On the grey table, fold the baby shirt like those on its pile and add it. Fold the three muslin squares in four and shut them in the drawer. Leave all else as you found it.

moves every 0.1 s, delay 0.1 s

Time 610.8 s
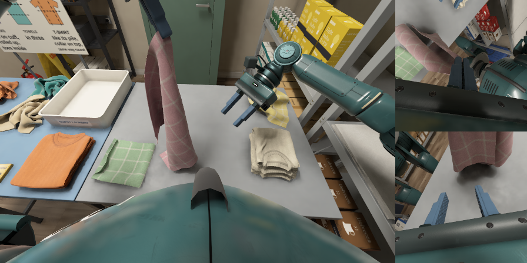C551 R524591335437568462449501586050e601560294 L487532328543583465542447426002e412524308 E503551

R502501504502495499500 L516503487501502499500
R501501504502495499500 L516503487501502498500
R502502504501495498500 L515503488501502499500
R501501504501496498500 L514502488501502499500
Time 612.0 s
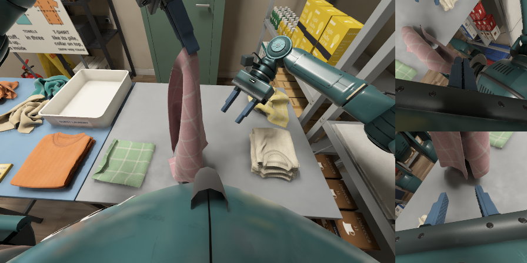C551 R525592337444571457439500579050e596559298 L498534320543583465537448423002e415525310 E503551

hold
hold
hold
hold
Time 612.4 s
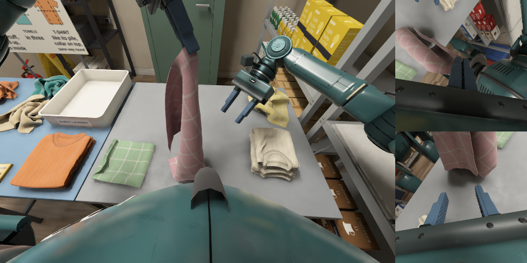C551 R525592337444571457439500579050e596559298 L498534320543583465537448423002e415525310 E503551

hold
hold
hold
hold
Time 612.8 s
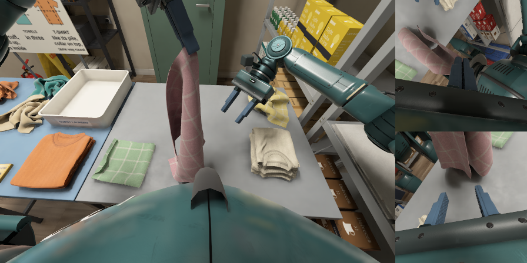C551 R525592337444571457439500579050e596559298 L498534320543583465537448423002e415525310 E503551

hold
hold
hold
hold
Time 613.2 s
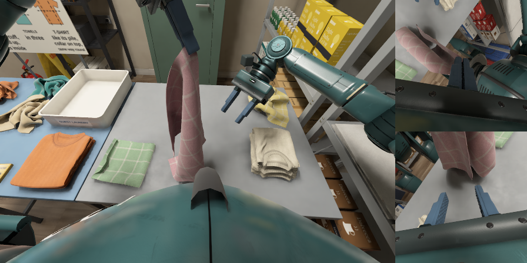C551 R525592337444571457439500579050e596559298 L498534320543583465537448423002e415525310 E503551

hold
hold
hold
hold
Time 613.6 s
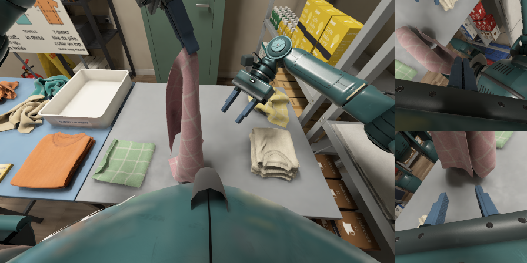C551 R525592337444571457439500579050e596559298 L498534320543583465537448423002e415525310 E503551

hold
hold
hold
hold
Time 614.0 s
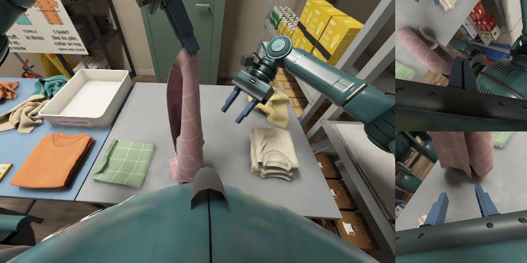C551 R525592337444571457439500579050e596559298 L498534320543583465537448423002e415525310 E503551

hold
hold
hold
hold
